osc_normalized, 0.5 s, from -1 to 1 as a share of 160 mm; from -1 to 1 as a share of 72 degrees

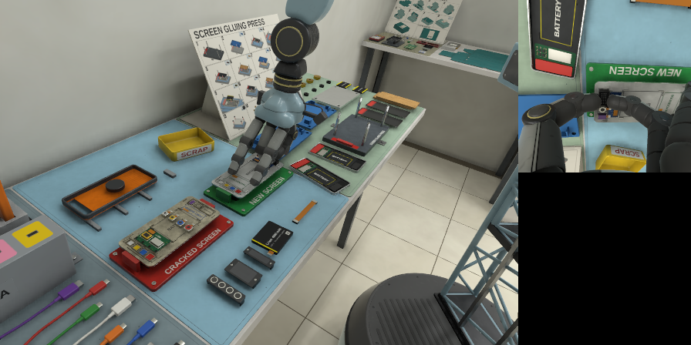R 610 -154 842, 5 5 -100, 62 78 7, 8, tips 0 -18 158, 30 122 160, 0 13 160, -30 119 161. Camera 740 554 1285, -12 -82 -56, -99 7 10

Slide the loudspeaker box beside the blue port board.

[0.000, 0.000, 0.000, 0.000, 0.000, 0.000, 0.87, 0.000, -0.014, 0.004, 0.000, 0.000, 0.000, 0.000, 0.016, 0.000, 0.000, 0.000, 0.000]
